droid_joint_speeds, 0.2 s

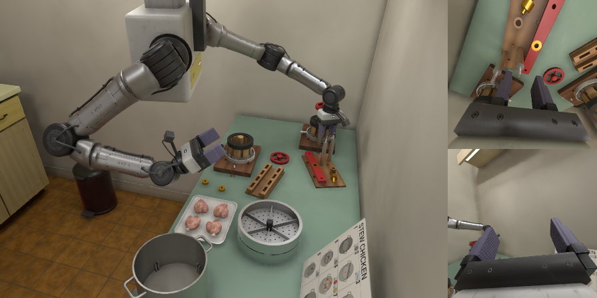R joints -59 10 25 139 -8 44 35, 199 -324 1256, 82 28 49, 28 -96 9, 94. L joints 64 26 -84 60 73 -73 -36, 622 212 1013, -1 0 -100, -95 -31 1, 37. Torso joints 666. Base. Camera 308 -1129 1757, -9 84 -54, 99 11 0

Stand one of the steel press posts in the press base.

[0.00, 0.00, 0.00, 0.00, 0.00, 0.00, 0.00, 0.00, -0.01, -0.03, 0.02, -0.09, 0.00, 0.04, -0.04, 0.61, 0.000, 0.000, 0.000, 0.00]
